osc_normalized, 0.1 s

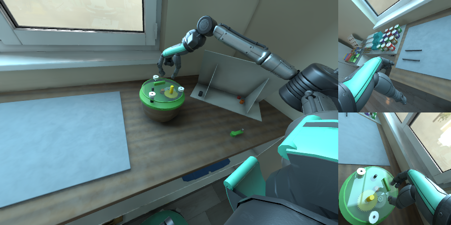R 561 -351 191, 2 3 -100, 83 56 3, 32, tips 14 23 124, 24 70 126, 6 70 125, -10 40 66, -21 39 60. L 389 428 212, 0 0 -100, -86 -51 0, 96, tips 15 12 123, 21 -106 124, 4 -106 125, -13 -107 122, -28 -104 102. Base. Head -35 35. Camera 161 -50 448, 54 -47 -70, -56 -82 12

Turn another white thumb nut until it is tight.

[0.017, 0.006, 0.002, 0.000, -0.001, 0.109, 0.33, 0.000, 0.000, 0.000, 0.000, 0.000, 0.000, 0.000, 0.000, 0.000, 0.000, 0.000, 0.000, 0.000, 0.000, 0.000, 0.000, 0.000, 0.000, 0.000, 0.000, 0.000, -1.00, 0.000, 0.000, 0.000, 0.000, 0.000, 0.000, 0.000, 0.000, 0.000, 0.000, 0.000, 0.000, 0.000, 0.000, 0.000, 0.000, 0.000, 0.000, 0.000, 0.000]
